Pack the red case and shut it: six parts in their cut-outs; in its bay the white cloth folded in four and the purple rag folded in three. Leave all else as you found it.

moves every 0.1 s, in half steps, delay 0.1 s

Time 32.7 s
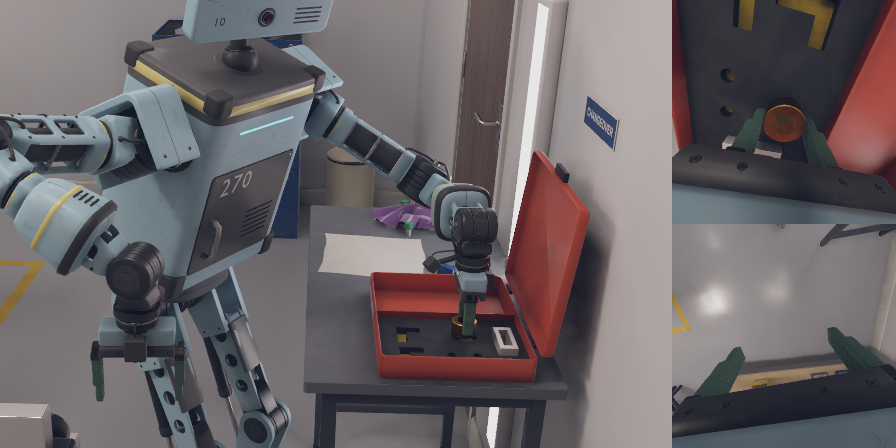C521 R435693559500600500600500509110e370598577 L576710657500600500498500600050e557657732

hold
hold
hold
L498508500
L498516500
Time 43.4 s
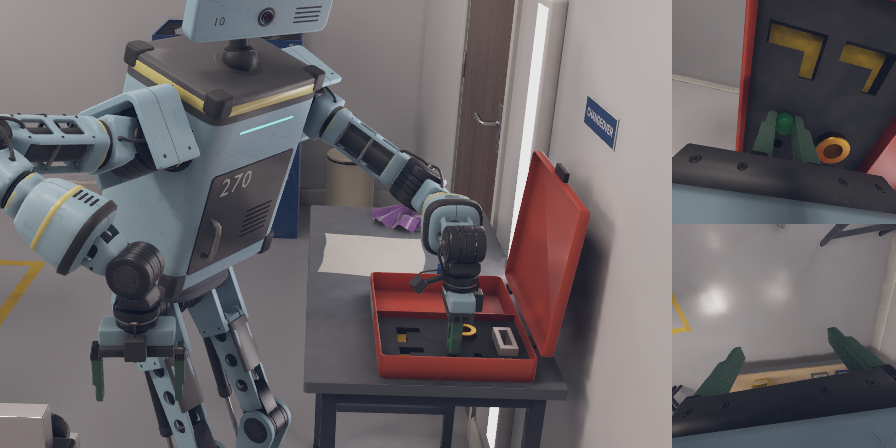C521 R435693559500600500600500509110e370598577 L567712637500600500498500600020e552653712

L500504500
hold
hold
L500500500500500500528
hold
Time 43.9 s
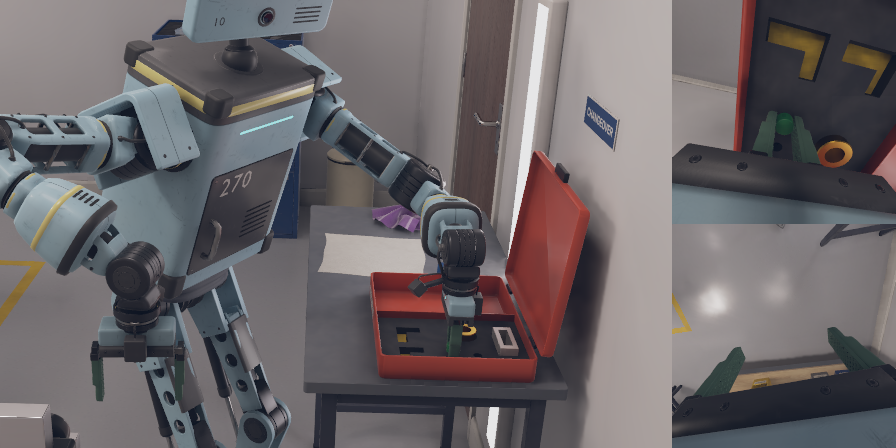C521 R435693559500600500600500509110e370598577 L567712637500600500498500600026e552654712

hold
hold
hold
hold
L499476504
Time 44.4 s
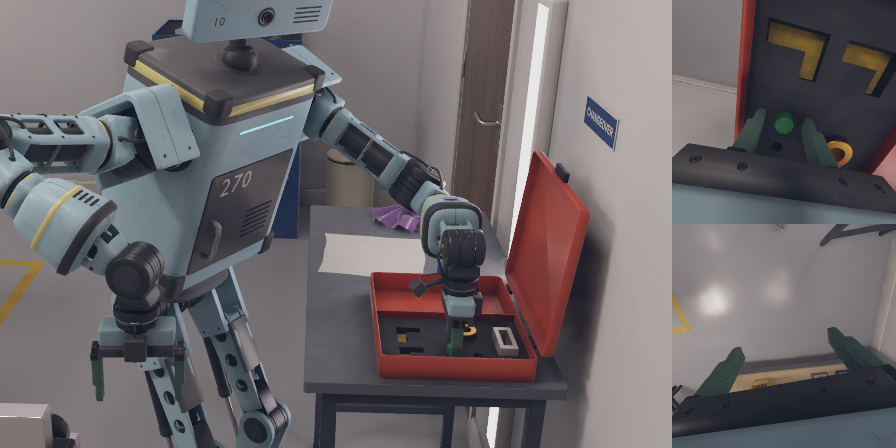C521 R435693559500600500600500509110e370598577 L567712637500600500498500600048e552654712

L499432510e514484512
L499418540500494500500
L496444588502484500500
L495476622502476502500
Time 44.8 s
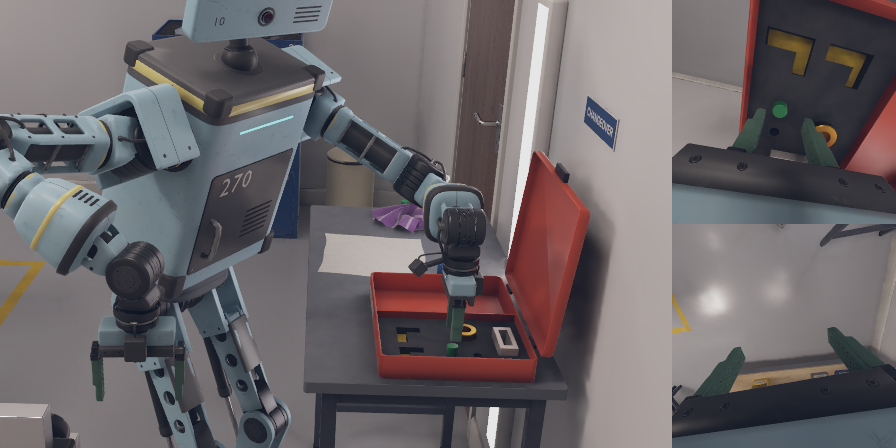C521 R434693559500600501600500509110e370598577 L567699646500600500493500600048e557652722

L498492635500474502500
L495500639502474500500e521498638
L493502638502476500500
L493502638502476502500
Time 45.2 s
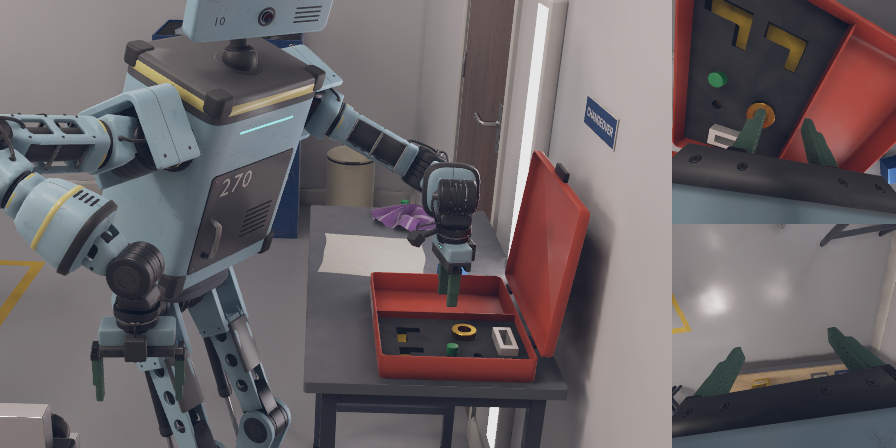C521 R435693559500600500600500509110e370598577 L566697671501600500476501597048e561653752

L493504638502474502500
L493502638502474502500
L493502638500474502500
L495502637500476502500
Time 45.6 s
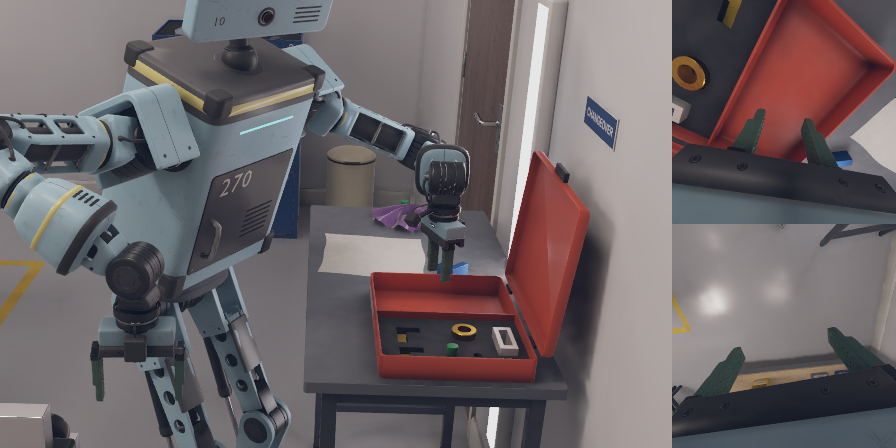C521 R435693559500600500600500509110e370598577 L565697701500600500458500591048e556648782

L493502636502476502500
L494500634502474500500
L496500635500474500500
L496500635500476500500
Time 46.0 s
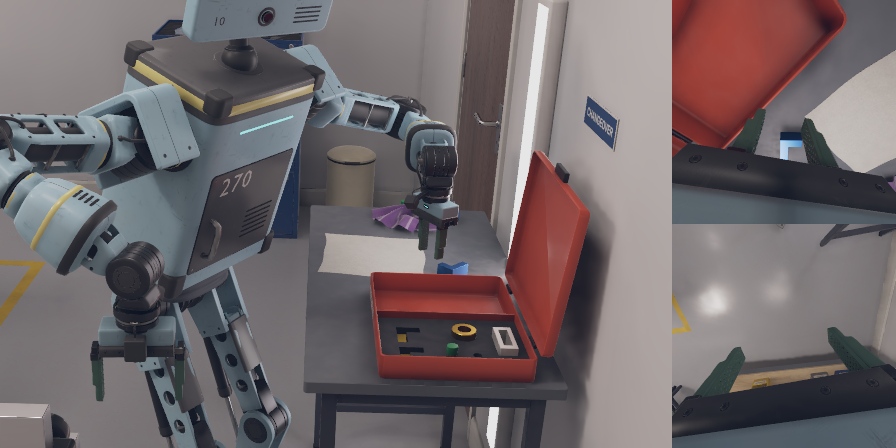C521 R435693559500600500600500509110e370598577 L564698731500600500442500581048e543630808

L496500635502476500500
L496500635502476502500
L496500635500474502500
L496500635500474500500
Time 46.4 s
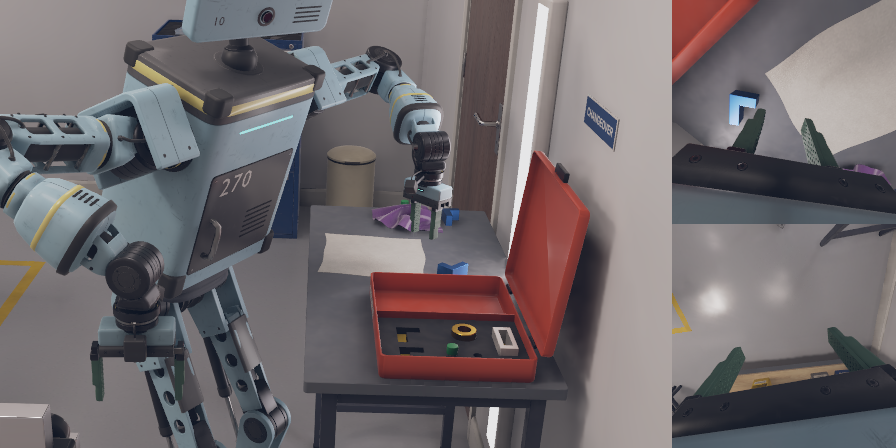C521 R435693559500600500600500509110e370598577 L563698760500600500428500570048e527603820

L496500635500476500500
L498500633500476500500
L498500635500474500500e449456505
L496500635500474500500e453472508
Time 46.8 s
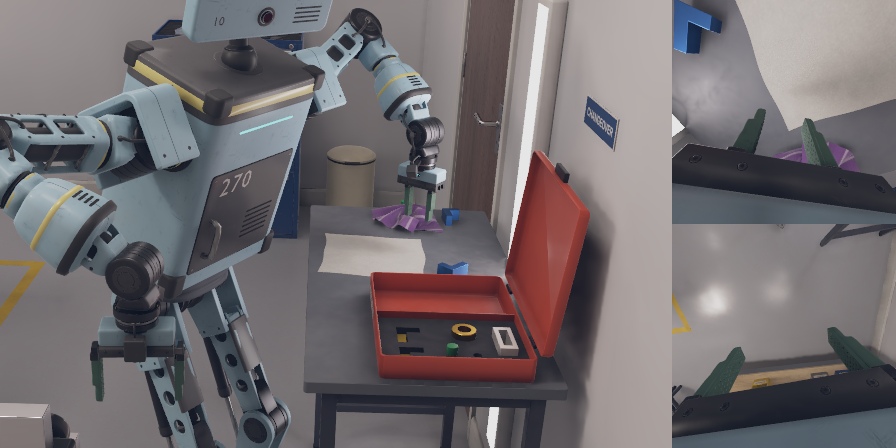C521 R434693559500600500600500509110e370598577 L561698793500600500415500553048e515588821

L496500633500476500500e460484509
L496500635500476500500e466496510
L496500635500476500500e472508512
L498502635502476500500e478518513
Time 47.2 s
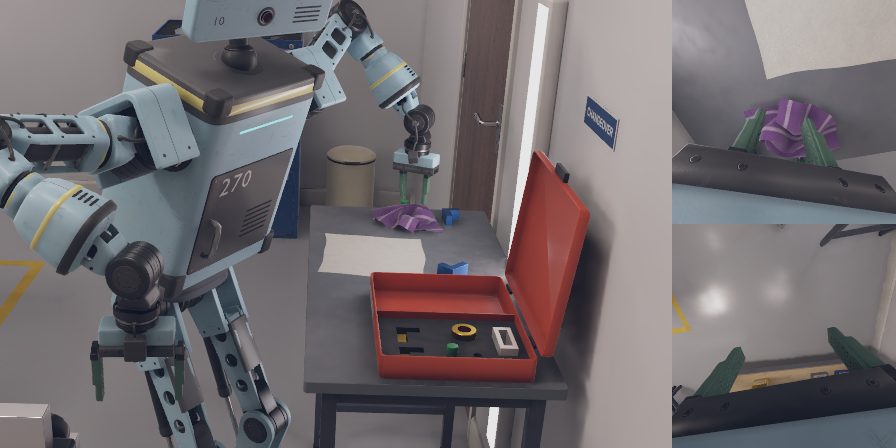C521 R434693559500600501600500509110e370598577 L560698819500600499407500538048e507587824

L498504633502476500500e486528514
L496516615500478500500
L496532584500484500500
L499536548502492500500
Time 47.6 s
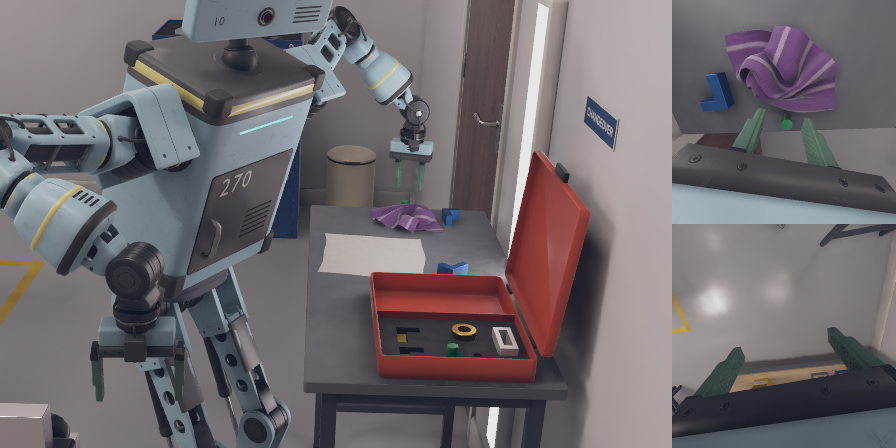C521 R435693559500600500600500509110e370598577 L559700846500600499402500522048e506594826

L502520518
hold
hold
hold
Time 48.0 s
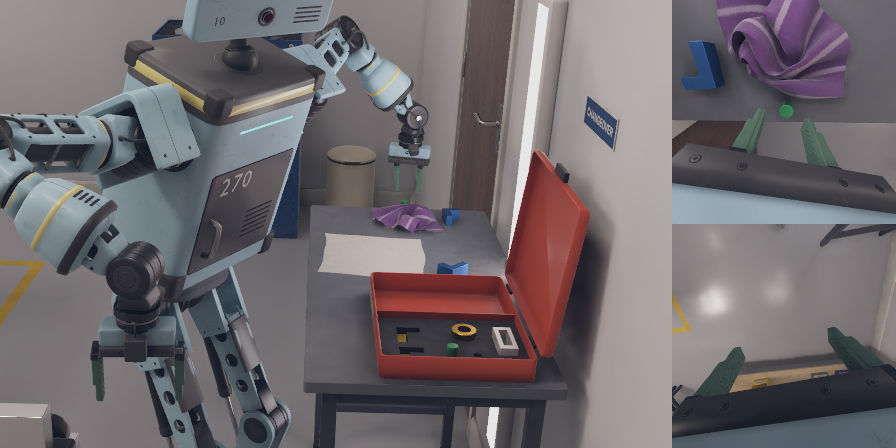C521 R435693559500600500600500509110e370598577 L559704850500600500402500520048e507596827

L495530503
L493558505
L496560501
L498544502
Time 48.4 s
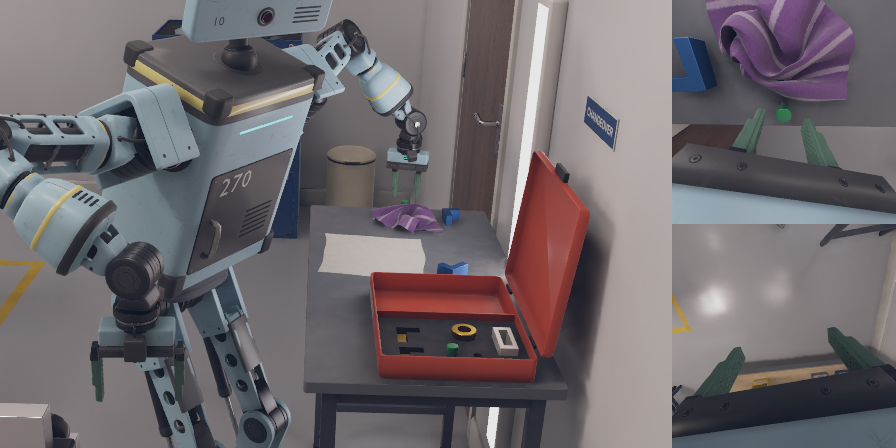C521 R435693559500600500600500509110e370598577 L558711850500600500402500520048e511601827

L500524500
hold
hold
hold
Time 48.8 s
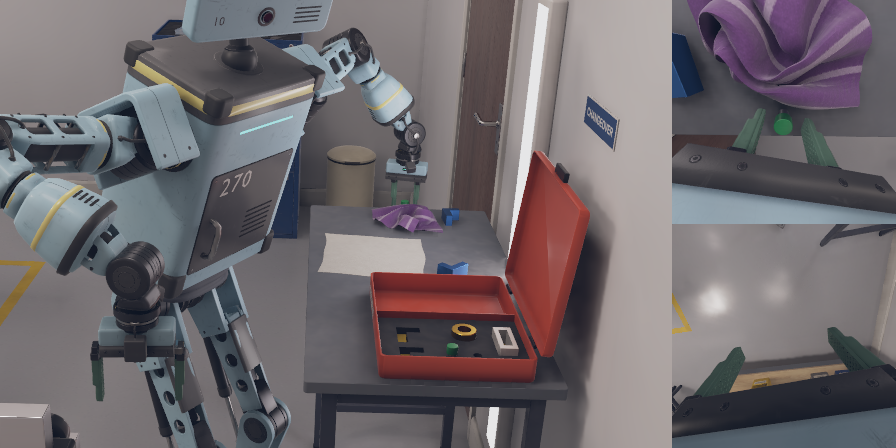C521 R435693559500600500600500509110e370598577 L558716851500600500402500520048e512603827

L500500500500500500460
L500500500500500500460
L500500500500500500461
hold
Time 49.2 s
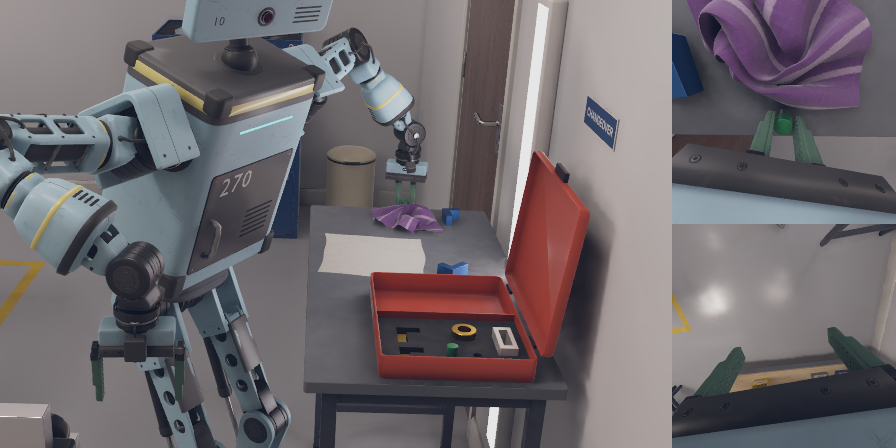C521 R435693559500600500600500509110e370598577 L558716851500600500402500520021e512603827

hold
hold
L500476500
L500432500
L499408480500502500500
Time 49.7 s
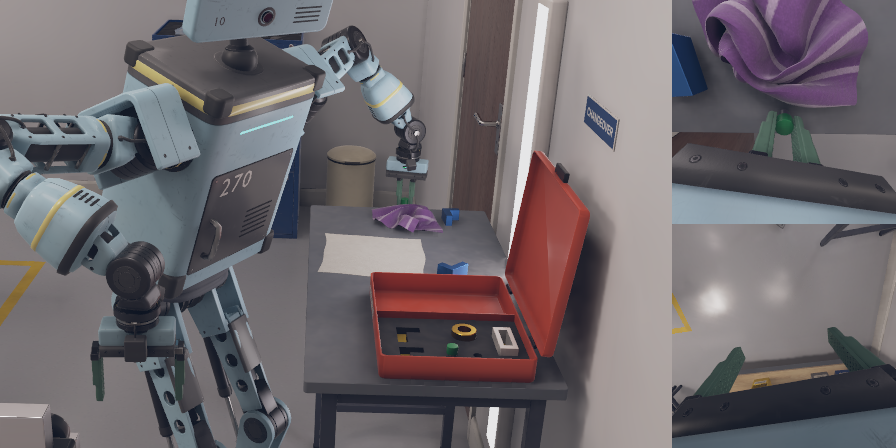C521 R435693559500600500600500509110e370598577 L559709851500600500402500520020e509599827

L503414446500506500500
L508444412500510500500e479450489
L512476387498512502500
L513494373498514502500
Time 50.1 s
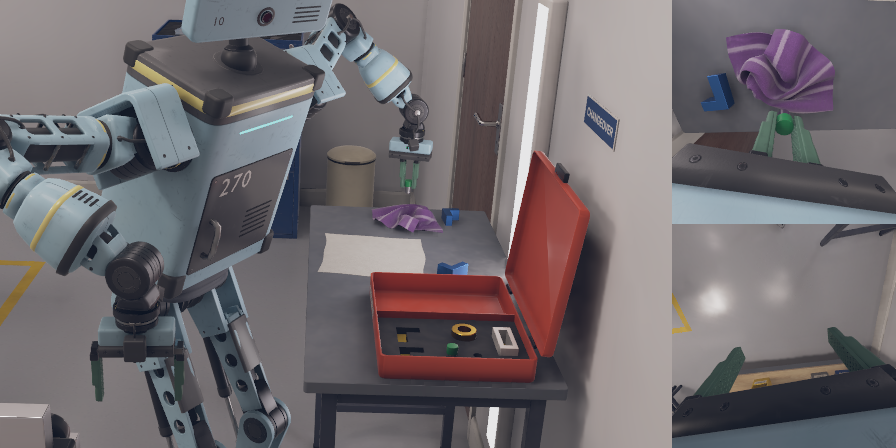C521 R434693559500600500600500509110e370598576 L560697833500600500403500526020e505588824

L512500370500514500500
L512500370500514500500
L512500370498514500500e534504490
L512500370498514500500e535518495
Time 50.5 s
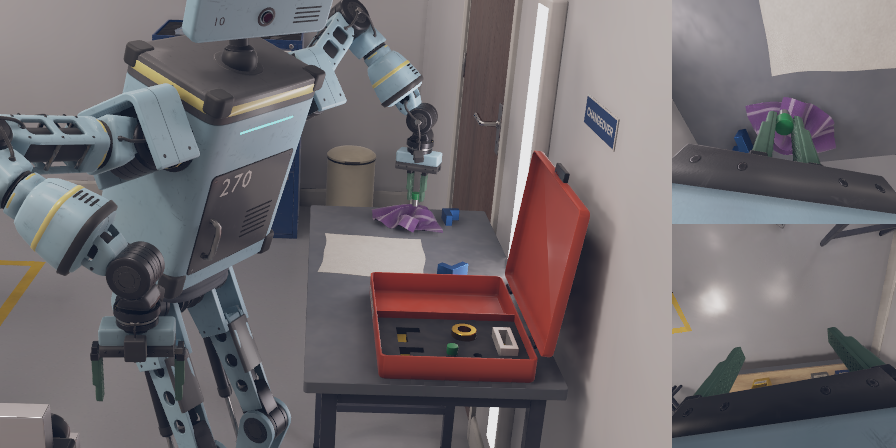C521 R435693559500600500600500509110e370598577 L563696805500600500407500537020e513585821

L512500370500514500500e543530494
L512500370500516500500e549544495
L512500370500516500500e553560495
L512500372500514500500e555578495
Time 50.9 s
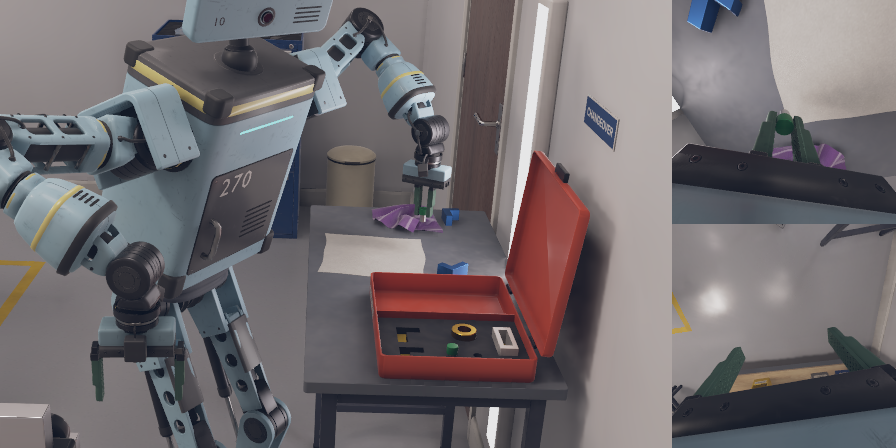C521 R435693559500600500600500509110e370598577 L566696776500600500412500547020e523594820

L512502372500514500500
L514500371500514500500
L514500371500514500500
L514500371498514500500
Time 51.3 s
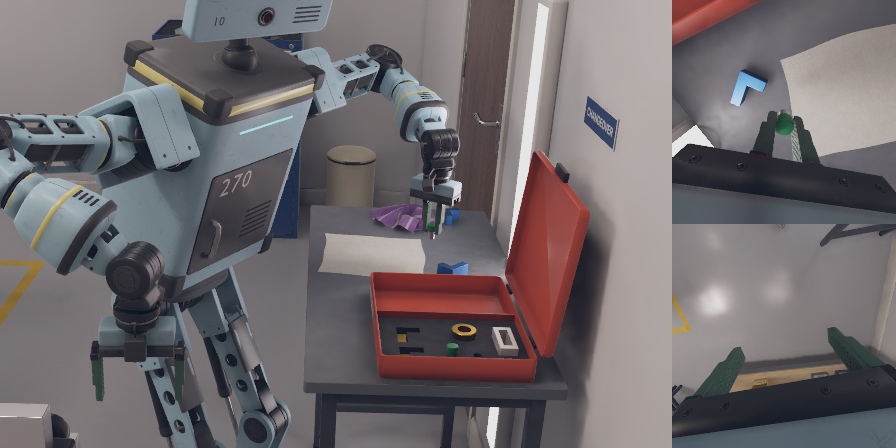C521 R435693559500600500600500509110e370598577 L568697748500600500417500556020e537619815

L514500371498516500500
L512500370500516500500e563616398
L512500368500516500500
L512500368500514498500
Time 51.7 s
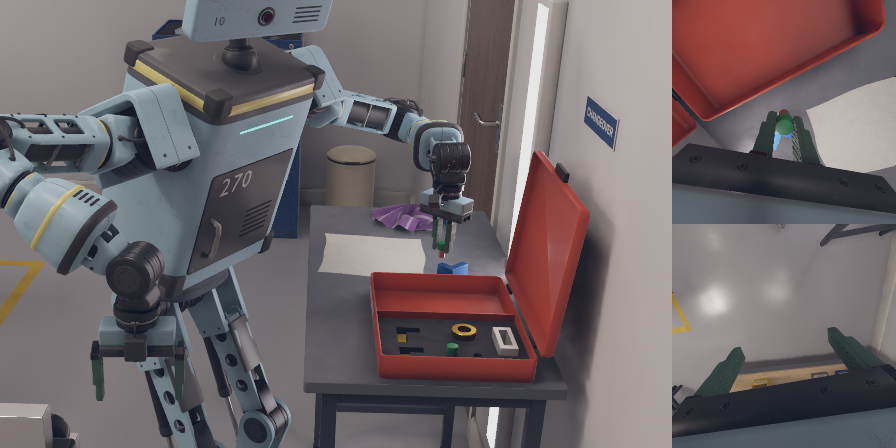C521 R435693559500600500600500509110e370598577 L571696720499600500424500565020e550645794

L512500370500514498500
L512500370500516500500
L512500368500516500500
L512500368498514500500
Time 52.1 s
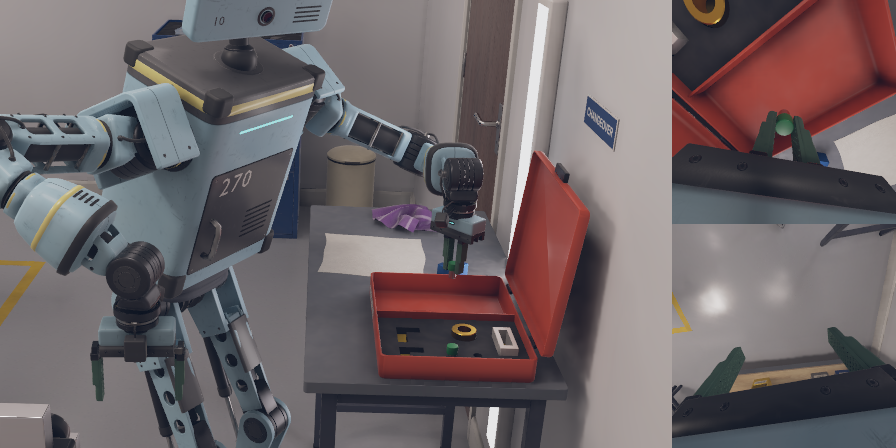C521 R435693559500600500600500509110e370598576 L574697691499600501432499573020e559655765

L512500370498514500500
L514500371498514498500
L512500368498514498500
L512500368498516500500
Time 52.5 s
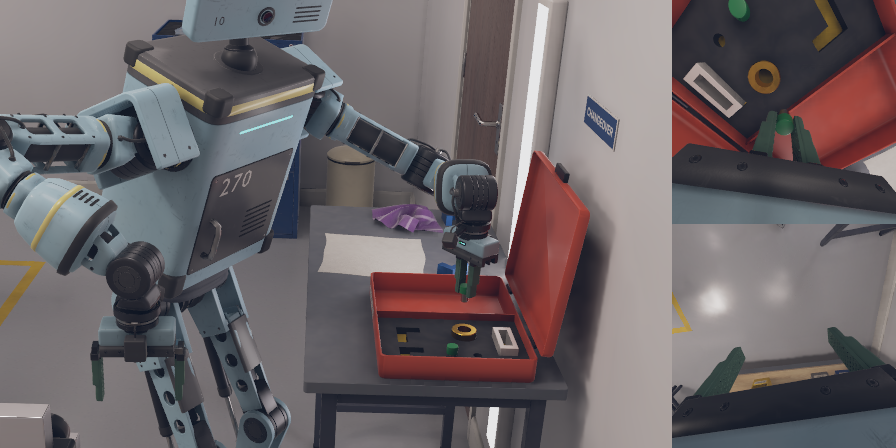C521 R435693559500600500600500509110e370598576 L577697663500600501440499580020e560653737

L514504369498516500500
L514516387498512500500
L509534420498508500500
L506536456
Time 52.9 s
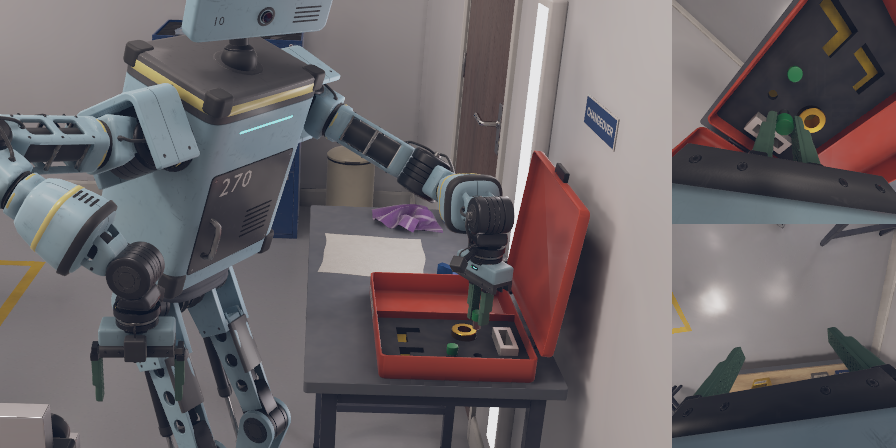C521 R434693559500600500600500509110e370598576 L579700639499600501448499585020e554647712

L504520484
L502506498
hold
hold
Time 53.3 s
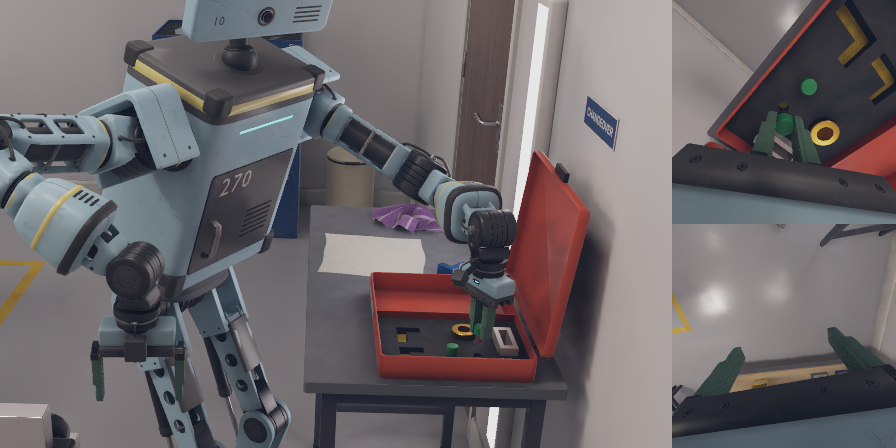C521 R435693559500600500600500509110e370598577 L579703637500600500448500585020e553647710

hold
L499516496
L497530492
L501532496
L505524505
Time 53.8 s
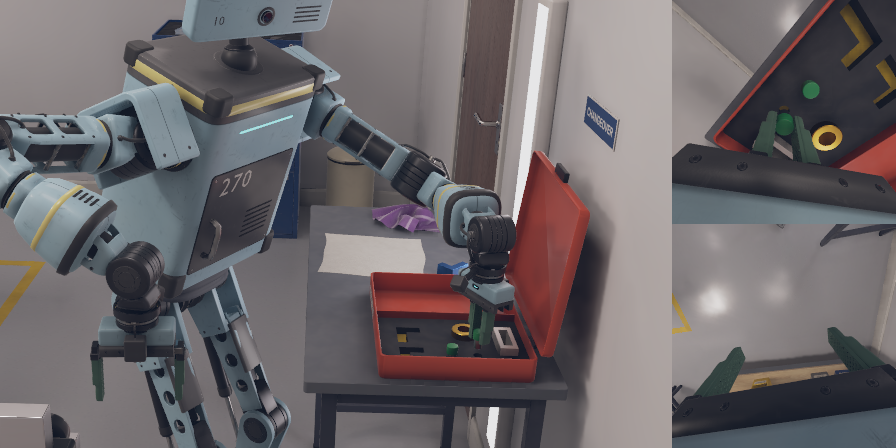C521 R435693559500600500600500509110e370598577 L579707636499600500448500585020e552649708

L505518505
L502512502
hold
hold
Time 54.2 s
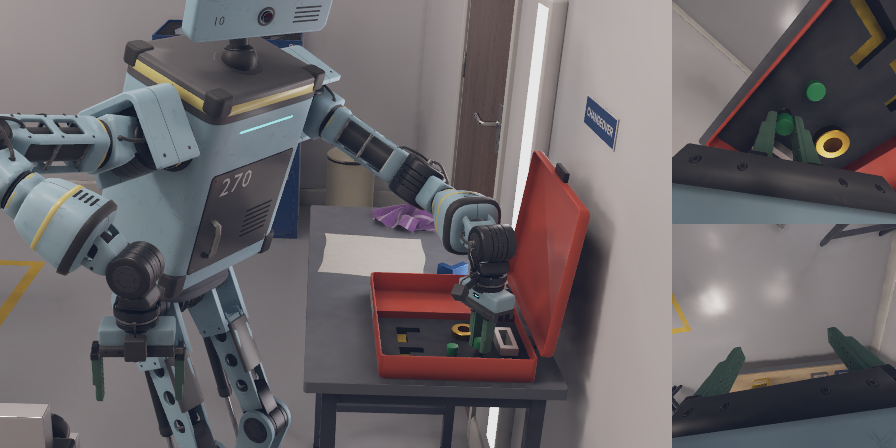C521 R434693559500600500600500509110e370598577 L580710637500600500448500585020e551650708

hold
hold
hold
hold
L500510498
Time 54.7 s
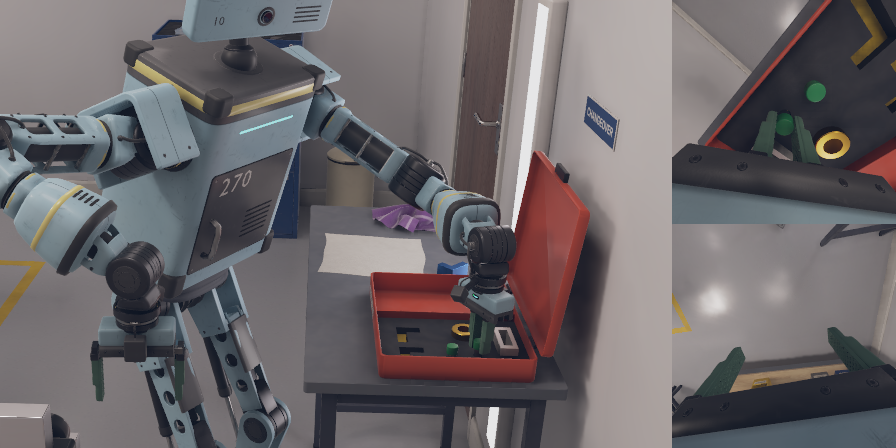C521 R435693559500600500600500509110e370598577 L580710637499600500448500585020e551650708

L500518498
L500516498
hold
hold
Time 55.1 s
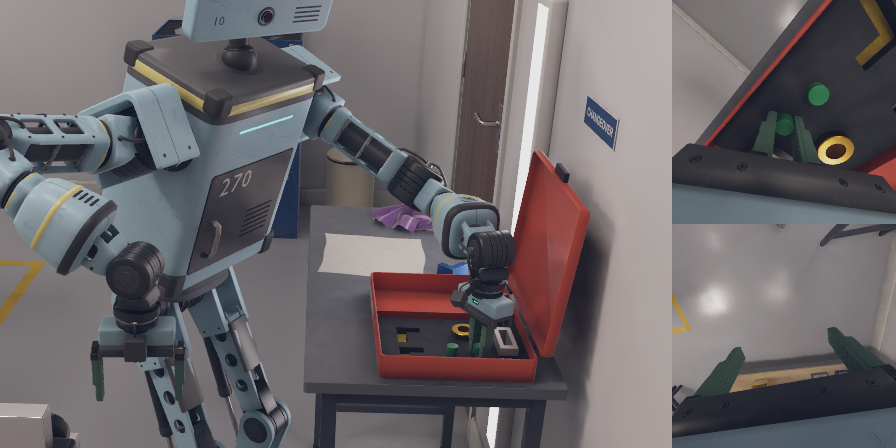C521 R435693559500600500600500509110e370598577 L580713637499600501448499585020e550650708

hold
L500500498498502500524
hold
L500500500500500500500
hold
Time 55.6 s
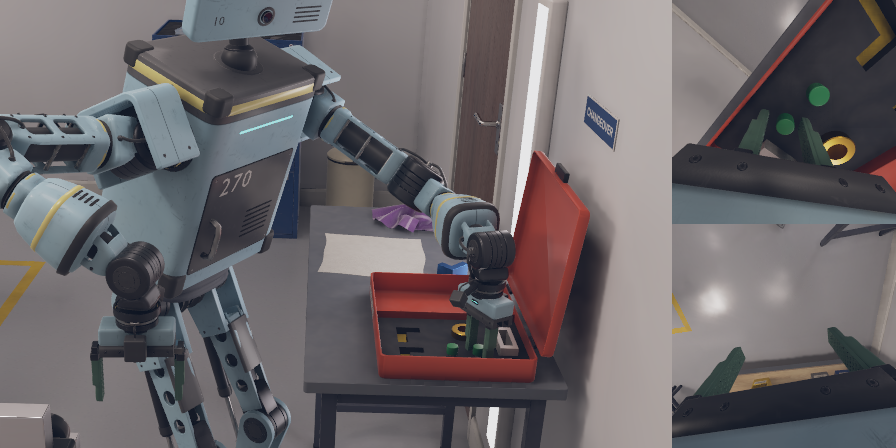C521 R435693559500600500600500509110e370598576 L580713637500600500448500586044e551650708

L499476504
L501432510e519488521
L503418537500498500500
L503442579500494500500
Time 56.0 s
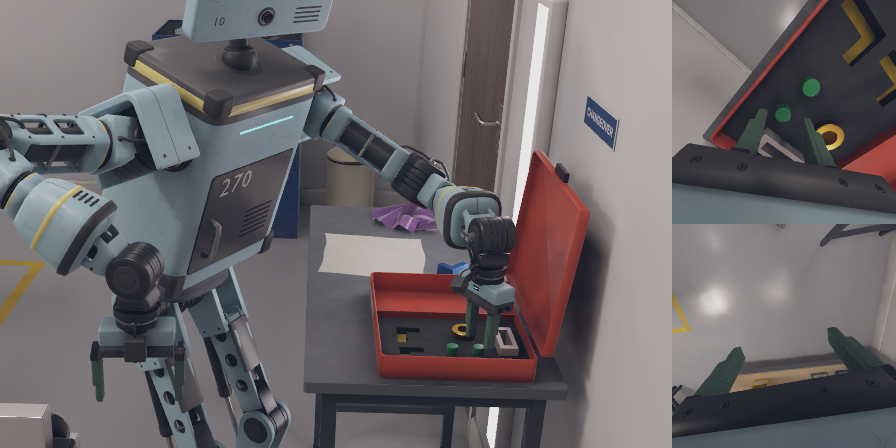C521 R434693559500600500600500509110e370598577 L580701640500600500448500585044e555649713

L505470612500492500500
L506488630502492500500
L506500636502492502500
L505504638502492502500
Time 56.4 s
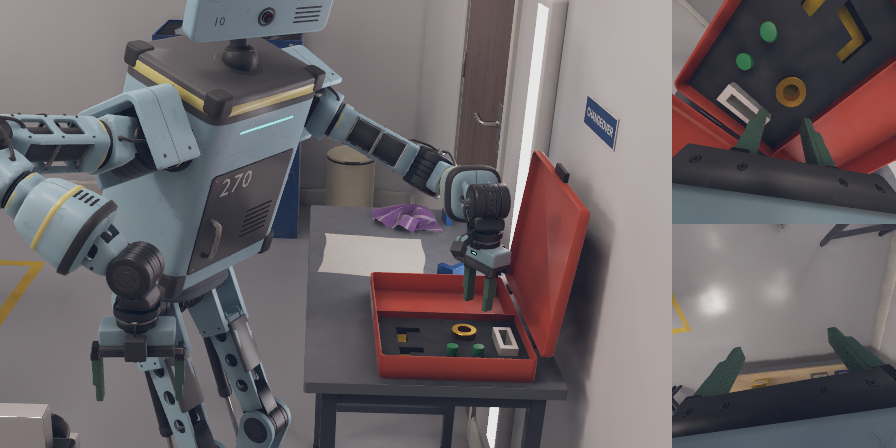C521 R435693559500600500600500509110e370598577 L581697666500600500443501582044e561652740

L505502638502492502500
L506502636500490500500e488500630
L506502636500490500500
L504502636502492502500
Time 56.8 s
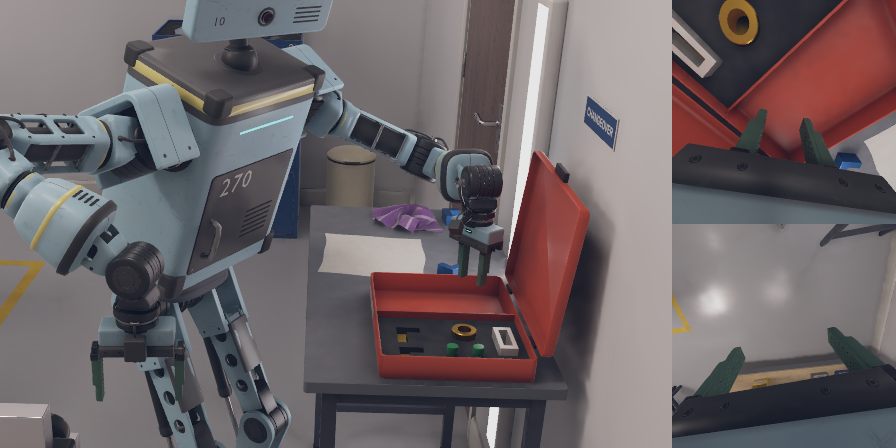C521 R435693559500600500600500509110e370598577 L582697695501600499437501578044e559652769

L506502636502492502500
L506502634500492502500
L506500634500492500500
L506500634502490500500
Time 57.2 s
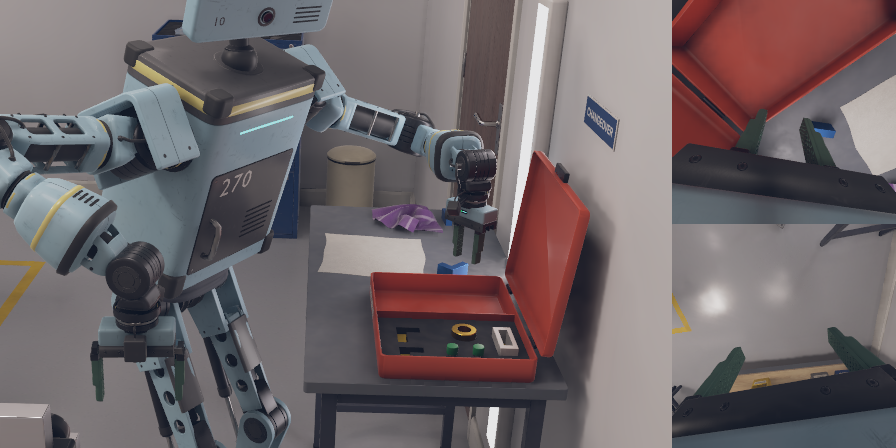C521 R435693559500600500600500509110e370598577 L584698725500600499433501574044e551642795

L504512616502492500500
L503536579500496502500
L502544543500498502500
L502526516500498500500
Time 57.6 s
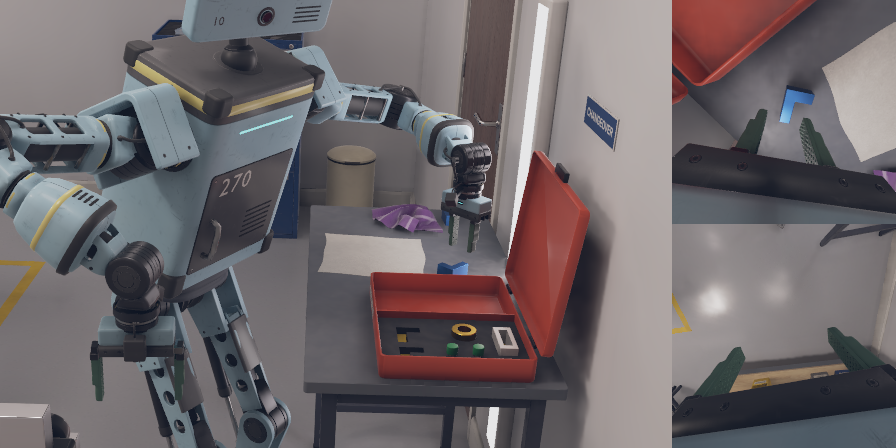C521 R434693559500600500600500509110e370598577 L584703743499600500430500571044e543633807

hold
hold
hold
L498530502
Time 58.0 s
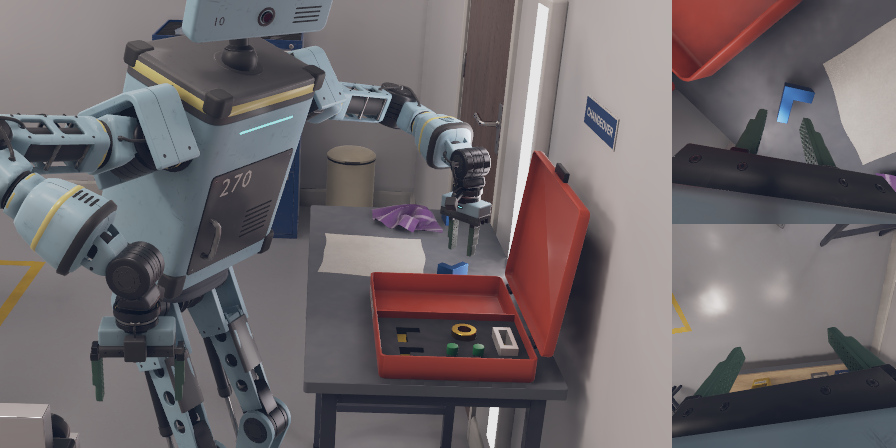C521 R434693559500600500600500509110e370598577 L584704744500600500430500571044e543633807

L496556501
L496558501
L500544500
L500524500
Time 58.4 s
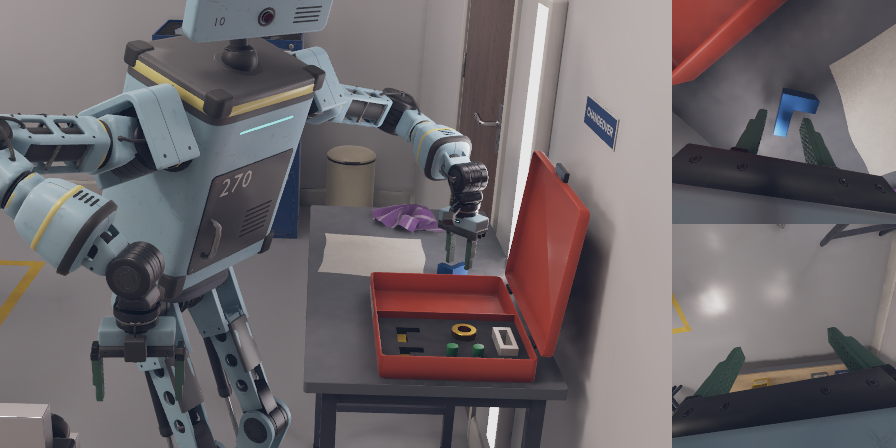C521 R435693559500600500600500509110e370598577 L584715744500600500430500571044e543637806

hold
L500500500
hold
L500500500500498500460
L500500500500498500460
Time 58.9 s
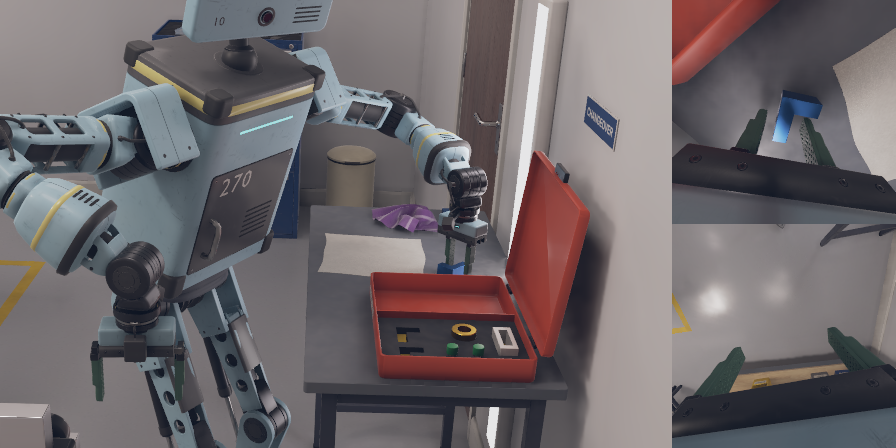C521 R435693559500600500600500509110e370598577 L584716744500600500429500571036e543638806

L500500500500500500464
hold
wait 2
L500492500
L500454500
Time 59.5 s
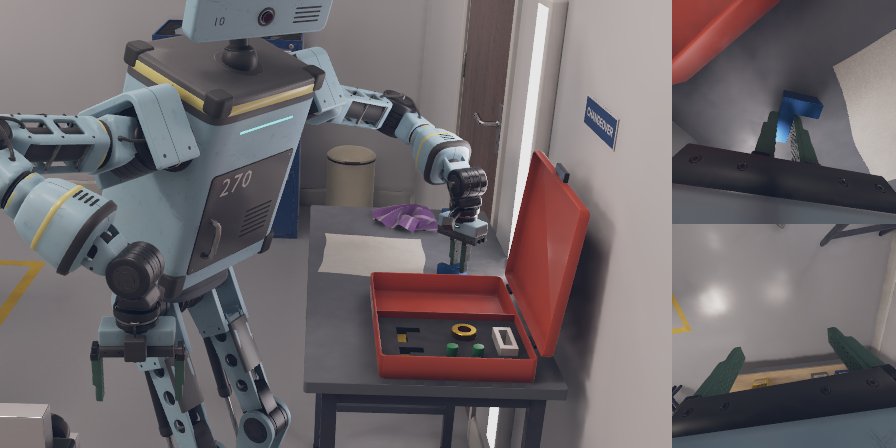C521 R435693559500600500600500509110e370598577 L584716744500600500429500571017e543637806

L500416498500502500500
L492408483500512500500
L483428463500526500500
L474460442500544500500
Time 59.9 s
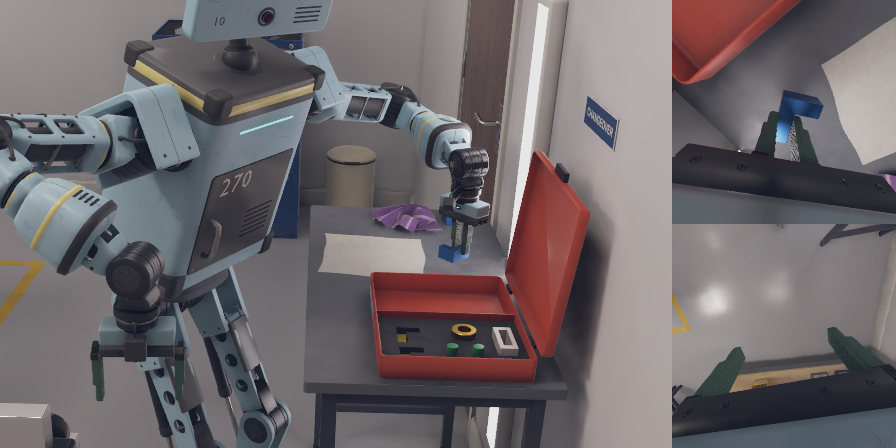C521 R434693559500600500600500509110e370598577 L583700742501600500434501575017e544633807

L466486425502558502500
L461500416502562502500
L461500414500562500500
L461500416498562500500
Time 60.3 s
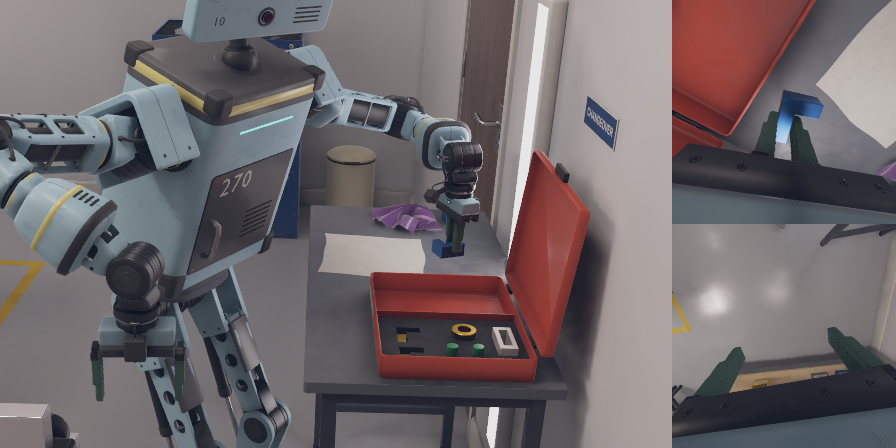C521 R435693559500600500600500509110e370598577 L575697725500600500471499596017e550642796

L461500416500564500500
L463500416500564500500
L463500414500562500500
L461500416500562500500
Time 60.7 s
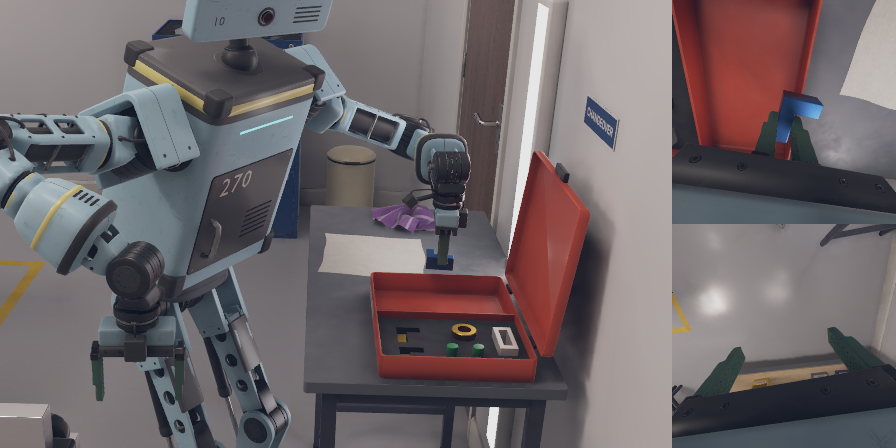C521 R435693559500600500600500509110e370598577 L567697707500600500519500598017e556651780

L461500416500562500500
L463500416498562500500
L463498416500562500500
L461498416500562500500
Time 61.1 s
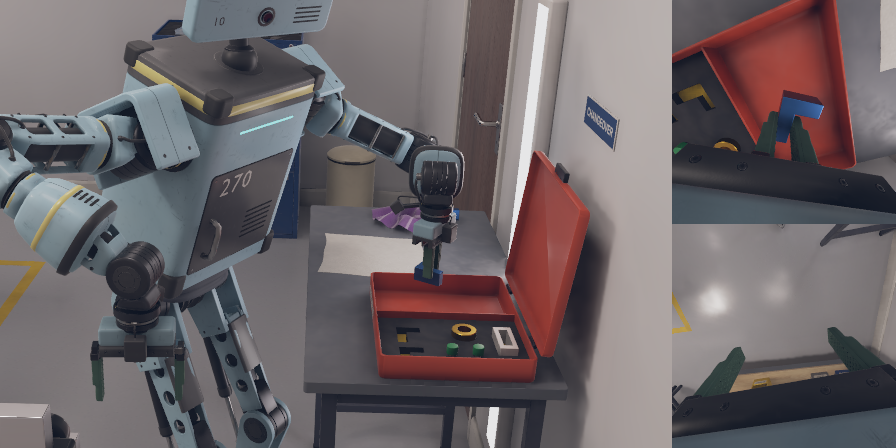C521 R435693559500600500600500509110e370598577 L559697688500600500562500579017e559654762

L461500414500564502500e516488413
L461500416500564502500e516474415
L463498416498562500500e508476414
L463500416498562500500e506470414
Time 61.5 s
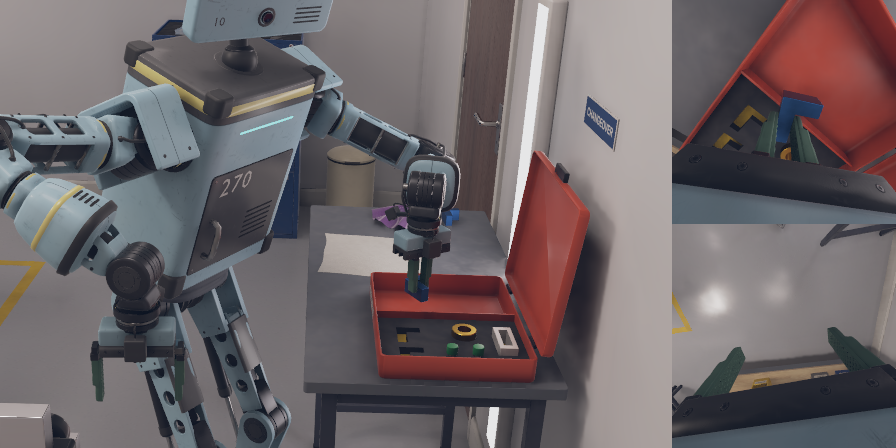C521 R435693559500600500600500509110e370598577 L550697670500600500591500541017e562651743

L464506422500560500500e499474419
L474524442500542500500e492494440
L485540466500524500500e488512468
L494532487
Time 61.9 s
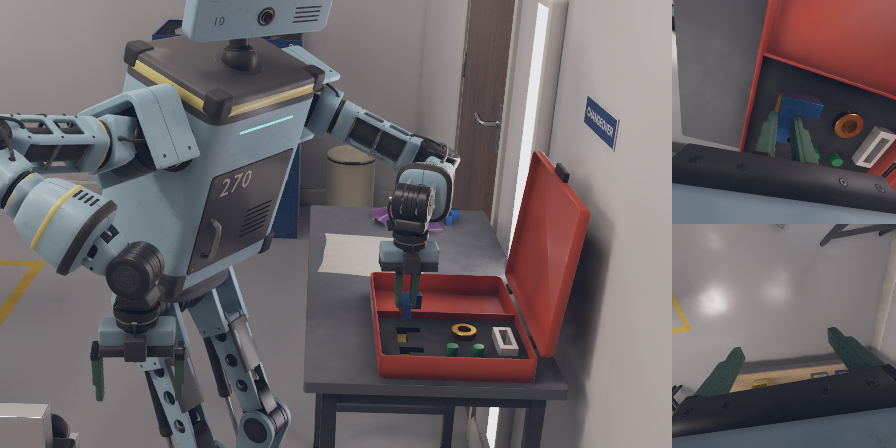C521 R434693559500600500600500509110e370599576 L544701655500600501600500505017e561649729

L501508496498502500500
hold
hold
L499512504
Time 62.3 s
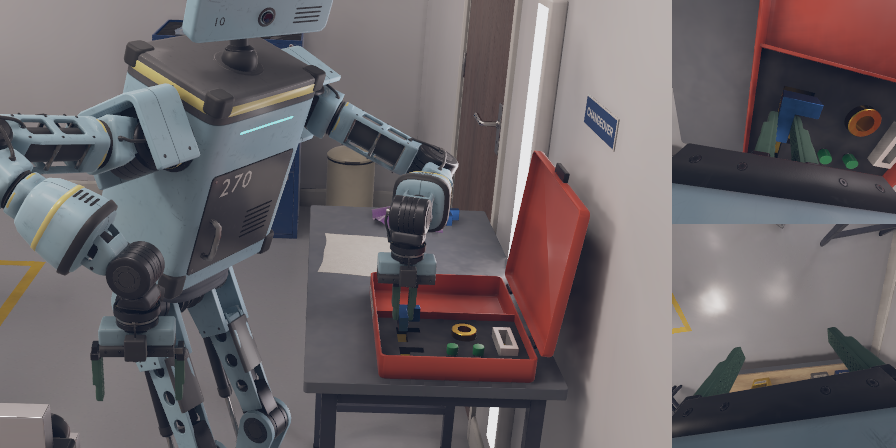C521 R435693559500600500600500509110e370598577 L543703654500600500600500502017e561650729

L499526504
L502530500
L505524493
L503516494
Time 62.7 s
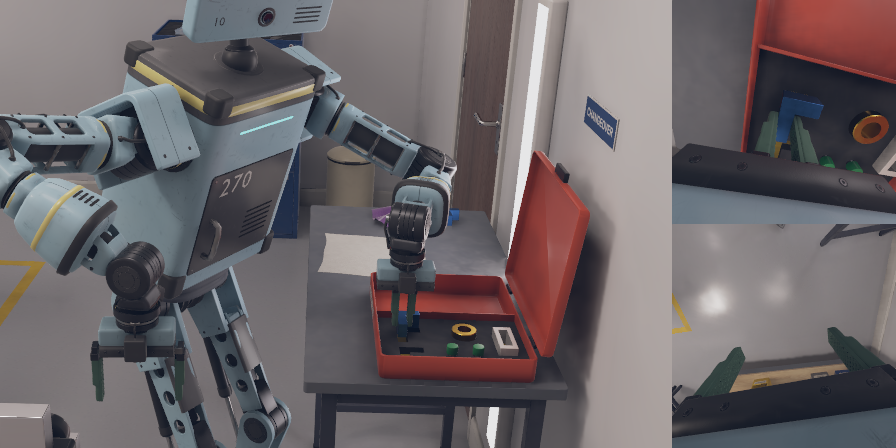C521 R435693559500600500600500509110e370598577 L544709654500600500600500503017e560652729

L500510498
L500504500
hold
hold
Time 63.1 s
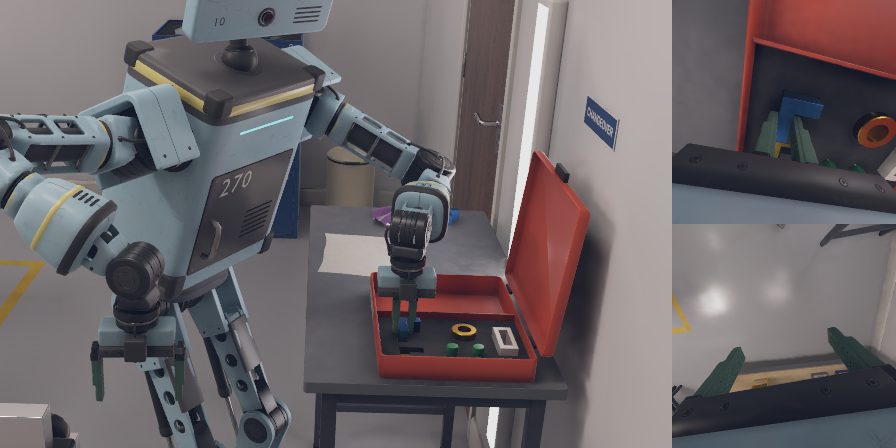C521 R435693559500600500600500509110e370598577 L544711653500600500600500503017e559652729

L500510500
L500518500
L498514502
L500504500
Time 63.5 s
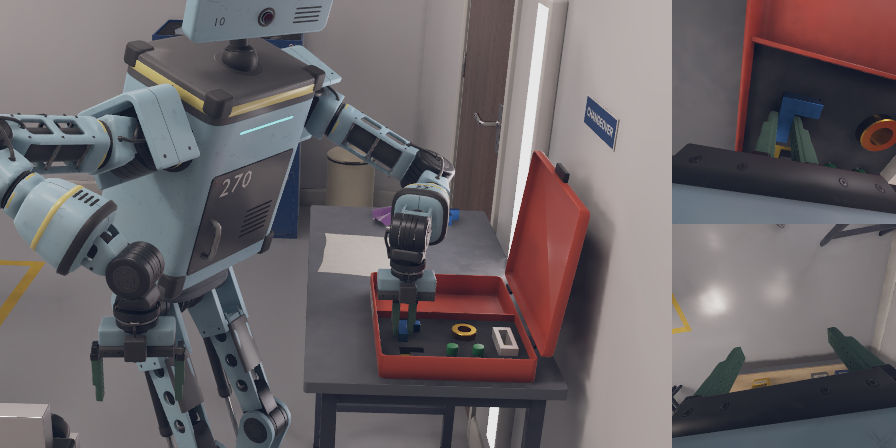C521 R435693559500600500600500509110e370598577 L544713653500600500600500503017e559653729

hold
hold
L500502500500502500527
hold
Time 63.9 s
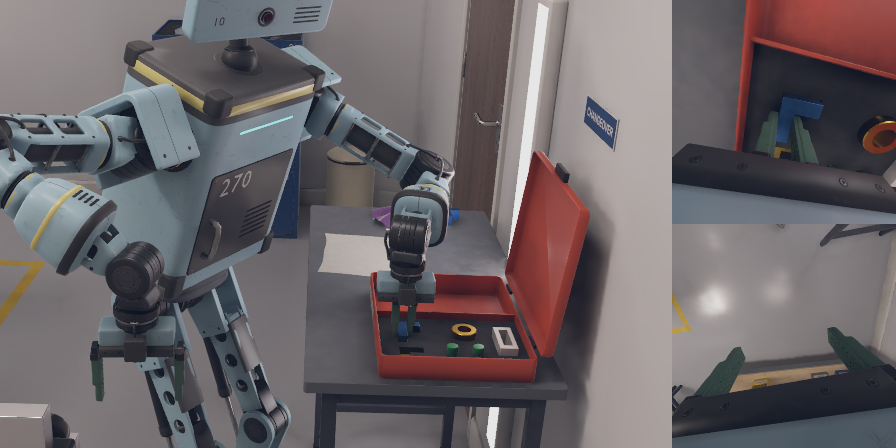C521 R434693559500600500600500509110e370598577 L544713653500600500600500502028e559653729

hold
hold
hold
hold
L504476503
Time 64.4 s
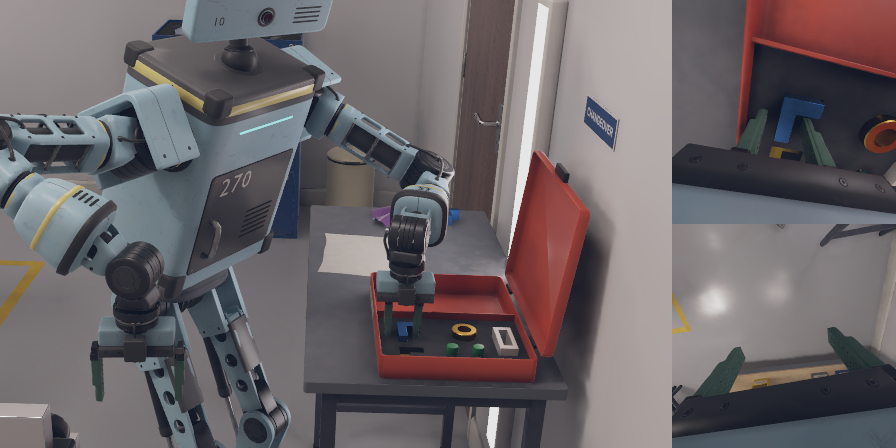C521 R434693559500600500600500509110e370598577 L544713653500600500600500502044e559653729

L503432508
L506416529500488500500
L514436562500466500500
L523466596500448500500
